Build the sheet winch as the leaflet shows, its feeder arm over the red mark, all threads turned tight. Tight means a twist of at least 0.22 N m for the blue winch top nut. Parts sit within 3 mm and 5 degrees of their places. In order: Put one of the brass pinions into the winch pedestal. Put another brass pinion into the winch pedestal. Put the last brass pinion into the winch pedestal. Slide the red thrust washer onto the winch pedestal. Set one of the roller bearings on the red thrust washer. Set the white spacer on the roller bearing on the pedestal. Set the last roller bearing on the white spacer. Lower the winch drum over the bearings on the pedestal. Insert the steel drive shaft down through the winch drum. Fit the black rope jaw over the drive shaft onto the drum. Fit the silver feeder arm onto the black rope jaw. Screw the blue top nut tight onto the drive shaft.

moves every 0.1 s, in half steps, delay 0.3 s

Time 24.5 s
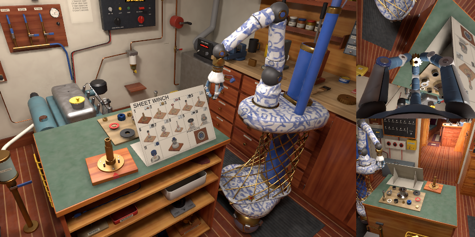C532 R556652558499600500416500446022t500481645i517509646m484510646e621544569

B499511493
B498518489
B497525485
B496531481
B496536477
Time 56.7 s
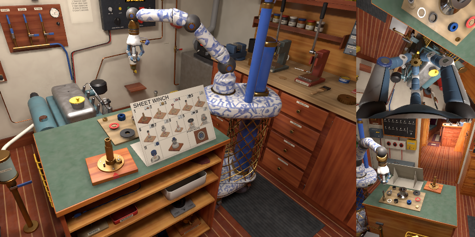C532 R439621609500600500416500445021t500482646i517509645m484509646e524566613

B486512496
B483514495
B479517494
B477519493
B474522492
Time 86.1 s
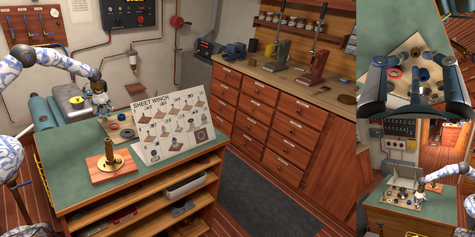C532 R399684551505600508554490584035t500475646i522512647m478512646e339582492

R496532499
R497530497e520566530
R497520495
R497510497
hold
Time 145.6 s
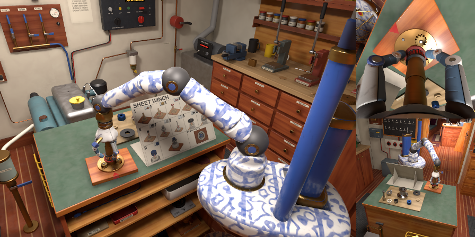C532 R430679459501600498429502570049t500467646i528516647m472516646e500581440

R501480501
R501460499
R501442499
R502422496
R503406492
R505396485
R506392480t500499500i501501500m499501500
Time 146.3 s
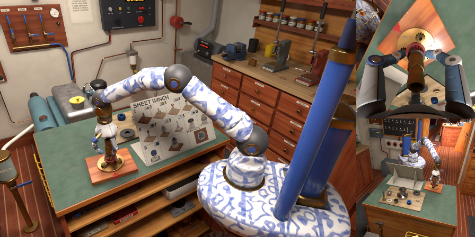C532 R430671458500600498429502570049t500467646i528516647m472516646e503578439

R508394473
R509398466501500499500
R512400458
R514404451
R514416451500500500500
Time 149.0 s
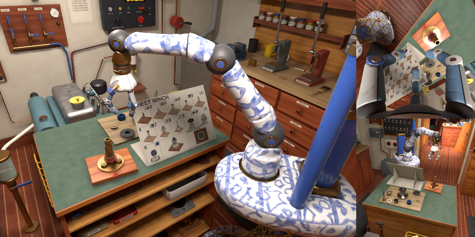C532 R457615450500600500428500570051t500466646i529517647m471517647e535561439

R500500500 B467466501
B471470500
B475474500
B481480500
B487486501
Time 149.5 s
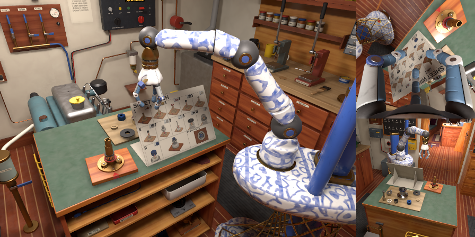C532 R479615464500600500428500570051t500466646i529517647m471517647e557561454

B493493500
B497496500
B497492500
B495484501
B491475501
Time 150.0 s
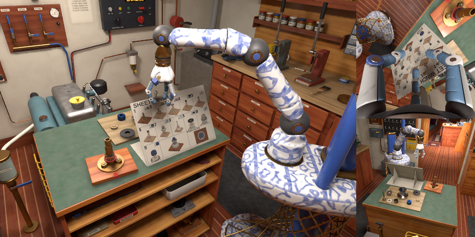C532 R488615470500600499428500570051t500466646i529517647m471517647e568561461

B489467501
B486461501
B485457501
B484454501
B483451502
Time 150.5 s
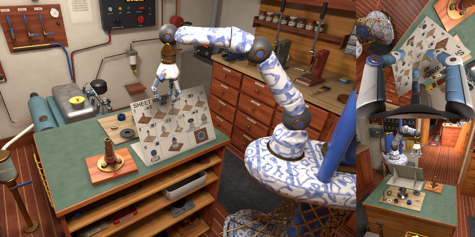C532 R494615480500600500428500569051t500466646i529517647m471517647e573561470

R509498497501500501500 B485449504
B483447502
B484449502
B485457500
B487468501
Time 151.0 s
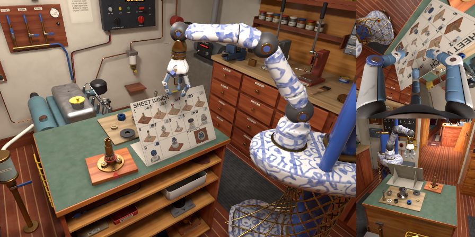C532 R505616496500600501427499569051t500466646i529517647m471517647e588560491

B490476501
B493483500
R504502502 B496489500
B499495500
B504491500
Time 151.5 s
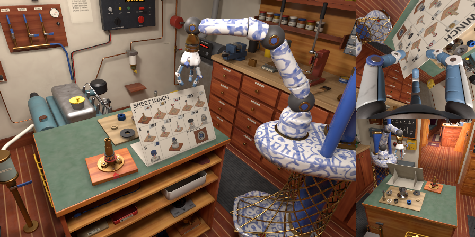C532 R517615518500600500428500569051t500466646i529517647m471517647e602558511

B509480500
B513466500
B517455499
B520447499
B523442500
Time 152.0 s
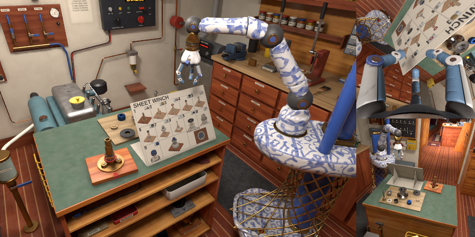C532 R517615524500600501427499569051t500466646i529517647m471517647e603558517

B523440500
R506502503 B523440500
B522442500
B520449500
B516458500
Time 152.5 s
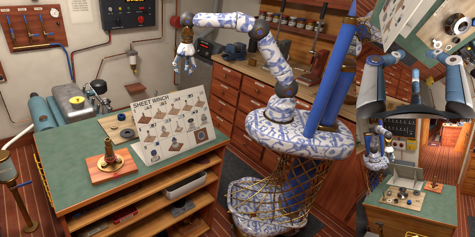C532 R512615555500600500428500569051t500466646i529517647m471517647e598558546

B512469500
B508480500
B504491500
B505495500
B511490500
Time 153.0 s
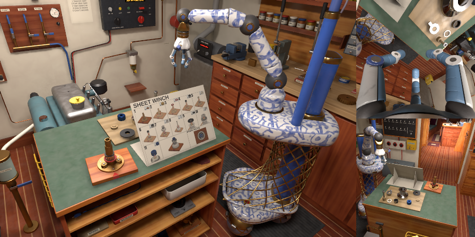C532 R508615579500600500428500569051t500466646i529517647m471517647e594558572

B519481500
B526474500
B531469500
B535465500
B538461500
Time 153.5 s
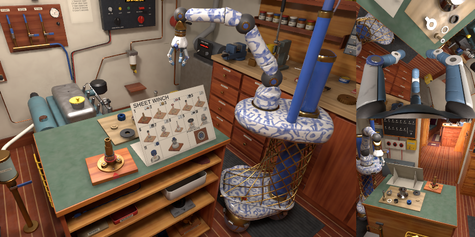C532 R504615587500600500428500569051t500466646i529517647m471517647e590558579

B540460500
B541460500
B539461500
B536464500
B532469500
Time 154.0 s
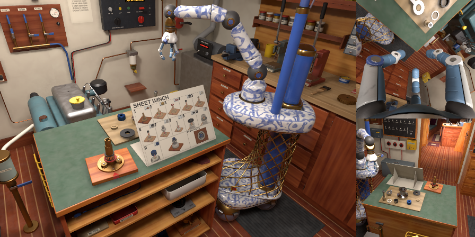C532 R489615609500600500428500569051t500466646i529517647m471517647e576558601

B527474500
B520480500
B513486500
hold
hold
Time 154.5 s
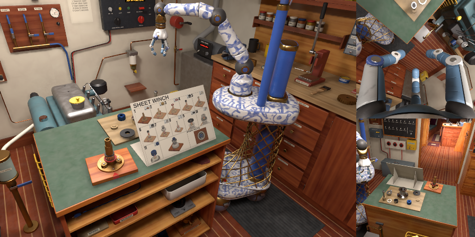C532 R475615629500600500428500569051t500466646i529517647m471517647e562558622

hold
hold
hold
hold
hold
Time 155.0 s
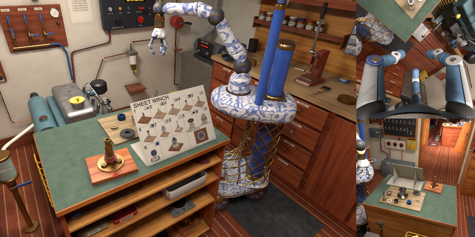C532 R474615631500600500428500569051t500466646i529517647m471517647e559558626

R503508497
R500516489500502500500
R494530476
R489544467500504500500
R481560455499506501500
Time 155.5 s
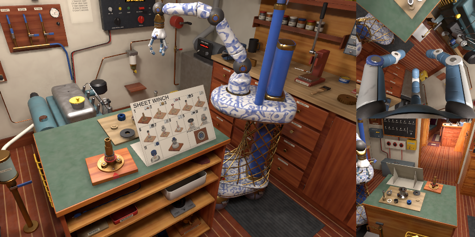C532 R474616631500600500428500569051t500466646i529517647m471517647e559558626

R480572445499508501500
R477580440499508501500
R476584438500506500500
R476586441500506500500
R478588444499508501500
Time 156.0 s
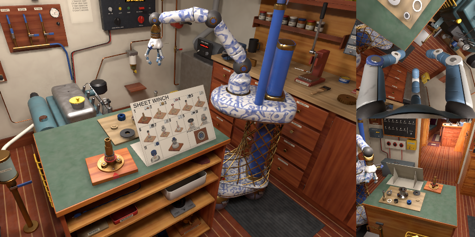C532 R468630619500600500432500573051t500466646i529517647m471517647e555561622

R480590445499508501500
R481592447499506501500
R482594451499506501500
R486594458500506503500
R489590467500504503500
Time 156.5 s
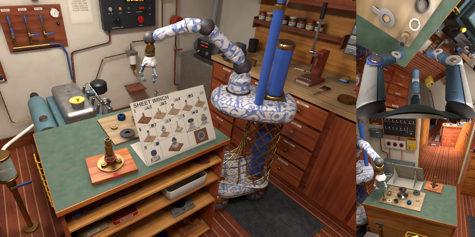C532 R462650605501600500436500577051t500466646i529517647m471517647e546569615

R493582474499504501500
R498570486
R502556493499502501500
R503538497
R504522502
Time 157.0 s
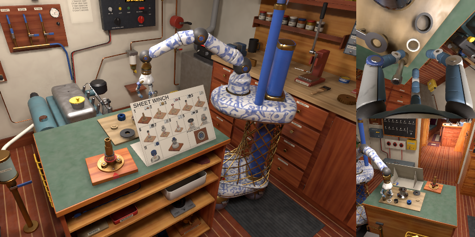C532 R457674594501600501440500580051t500466646i529517647m471517647e537581609

R506510503
R506504503
hold
hold
hold
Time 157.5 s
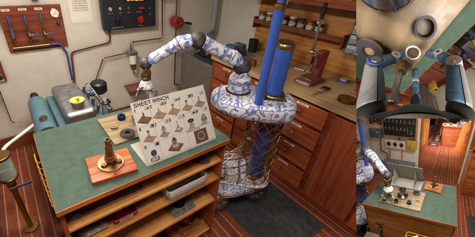C532 R457683593500600500441500580051t500466646i529517647m471517647e534586608

hold
R507500505
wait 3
R508508500
R513518496
R513532496
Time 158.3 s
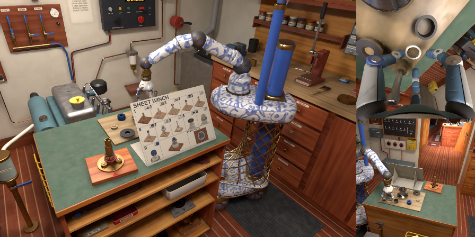C532 R457683593500600500441500580051t500466646i529517647m471517647e534585608

R510540499
R506536503
R506524503
R504512504
hold
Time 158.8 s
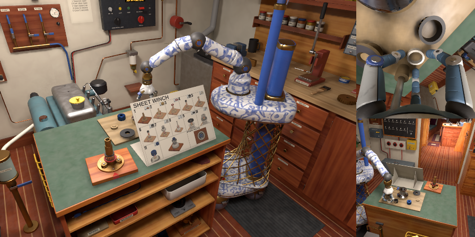C532 R458690592500600500441500580051t500466646i529517647m471517647e534587607

hold
Rt500502500i498499500m502499500
R504500502t500508500i493496500m507496500
Rt500511500i490494500m510495500
Rt500511500i490494500m510494500
R506502503t500500499i498499499m502499499
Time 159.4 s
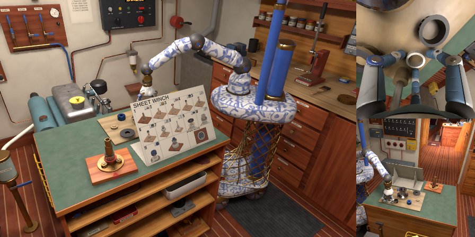C532 R458692592500600500441500580049t500468646i528516647m472516646e533589607

Rt500504497i493496496m507496496
Rt500508495i487493493m512493493
Rt500510496i486492494m513493494
hold
Ri488493495
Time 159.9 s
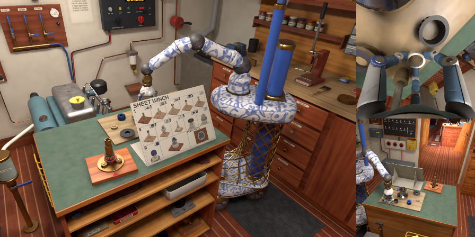C532 R458692592500600500441500580038t500473646i524513646m477513646e533589607

Rm512493495
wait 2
R506490503
R506478503
R504460504
R504440504
R507420510
R509402516
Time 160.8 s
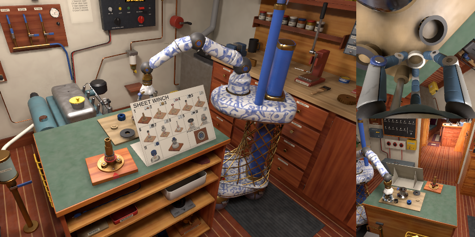C532 R458690592500600500441500580037t500473646i523513646m477513646e533587607

R513396526
R516396535
R519398545
R522402553
R524406559
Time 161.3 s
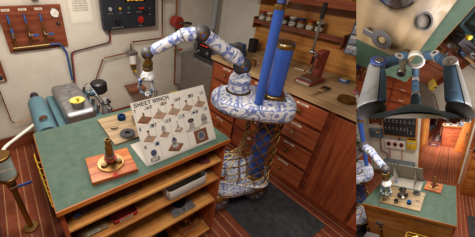C532 R459666595500600500441500580037t500473646i523513646m477513646e540577609

R524410565
R527416570
R528420575
R531424578
R532428582
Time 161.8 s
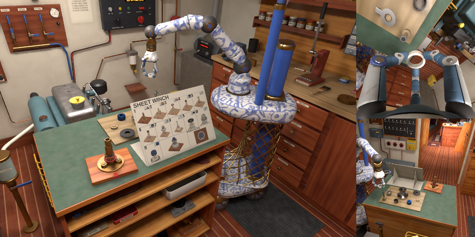C532 R464641609499600500441500580037t500473646i523513646m477513646e549566616

R532438579
R528448572
R523460560
R521470549
R516482535
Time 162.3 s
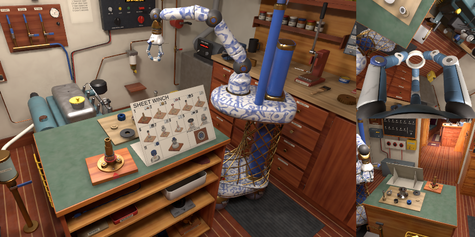C532 R470623627499600500440500580037t500473646i523513646m477513646e556560623

R512490522m511492495
R507498513
hold
hold
hold
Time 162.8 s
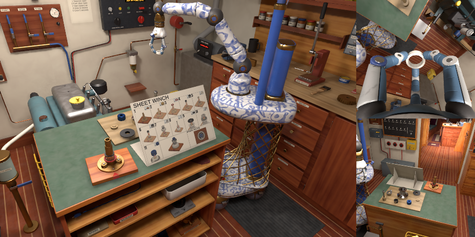C532 R474615638500600500440500580037t500473646i523513646m477513646e558559627

hold
hold
R506504503
hold
hold
R506502503
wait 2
B498502500
B493507500
B488512500
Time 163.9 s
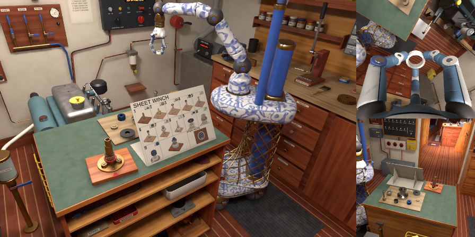C532 R474616638500600500441500580037t500473646i523513646m477512646e558559627

R507500499501500501500 B483517500
B479521500
B476524500
B473527500
B470530500
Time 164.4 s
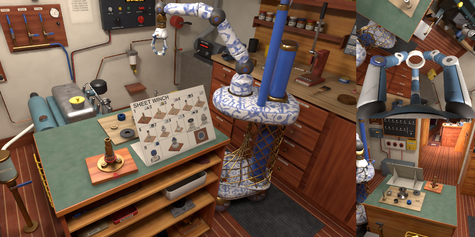C532 R477616633500600500441500580037t500473646i523513646m477512646e562558622

B468532500
Ri488492495m512494496 B467533500
B468532500
B468532499
B469531500
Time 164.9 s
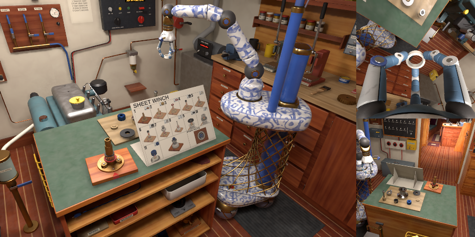C532 R489616616500600500441500580037t500473646i523513646m477512646e573558605

B471529500
B474526500
B478522500
Rm512492495 B482518500
B486513500
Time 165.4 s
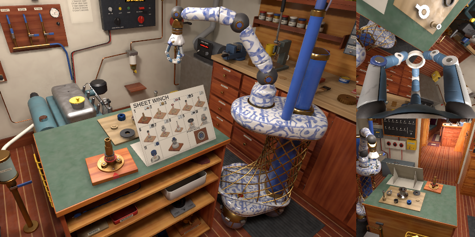C532 R501616596499600500441499580037t500473646i523512646m477513646e586558585

B491509500
B496504500
B498504500
B497507500
B494514500
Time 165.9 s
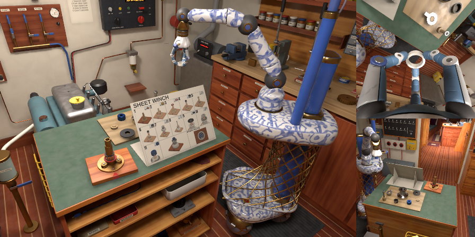C532 R508616586499600500441499580037t500473646i523512646m477513646e593558575

B492520500
B490526500
B488530500
B486534500
R506502503 B484538500
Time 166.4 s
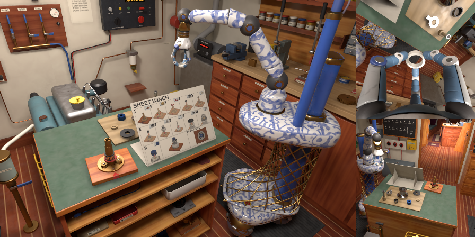C532 R509616581500600500441500580037t500473646i523512646m477513646e594558570

B483540500
B483541500
B483541500
B483542500
B484540500
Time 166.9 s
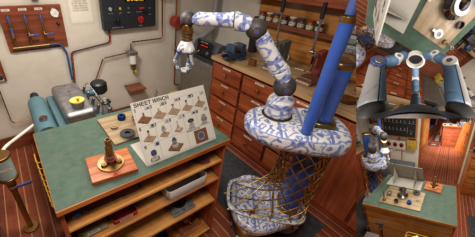C532 R513616561500600500441500580037t500473646i523512646m477513646e598558550

B485538500
B486534500
B487531501
B489526501
B491521500
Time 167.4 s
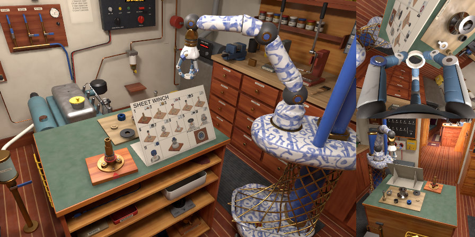C532 R517616539500600500441499580037t500473646i523512646m477513646e602558528

B494515500
B497508500
B500504500
B502509500
B506519500
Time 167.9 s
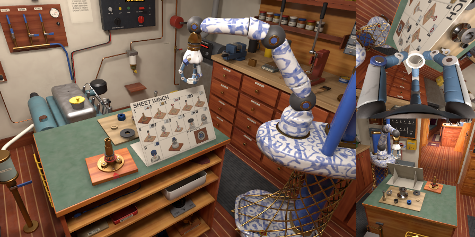C532 R520616525499600500441499580037t500473646i523512646m477513646e604558515

Ri488494495m511491495 B510531500
B514541500
B516549499
B518555499
Ri489492495m512493494 B518559500
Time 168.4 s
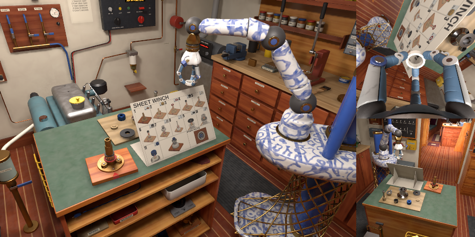C532 R516616518499600500441500580037t500473646i523513646m477512646e601558507

B519559501
B518557501
B519552501
R493498460 B518548502
B513541500
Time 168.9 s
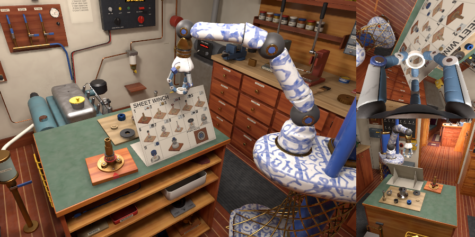C532 R507614495498600500441499581037t500473646i523513646m476512646e584561481

B508528498
B504516498
B502507499
B505506500
B512512499
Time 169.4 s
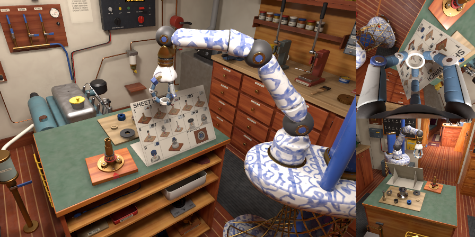C532 R490616472500600500440499580037t500473646i523513646m477512646e570561459

B520521499
B527529500
B533534500
B538539500
B541541500
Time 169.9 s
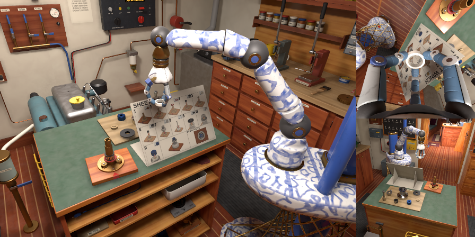C532 R484616467499600500441500581037t500473646i523513646m477512646e564561454

Rm512494495 B542543500
B541542500
B539540499
B535536500
B530531500
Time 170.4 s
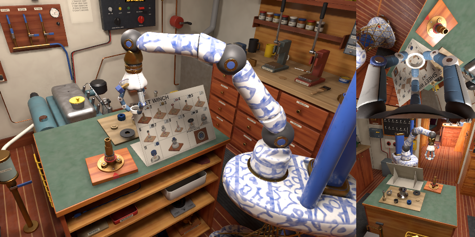C532 R461616451499600500441500581037t500473646i523513646m477512646e541561438

B525525500
B518518499
B509510500
hold
hold
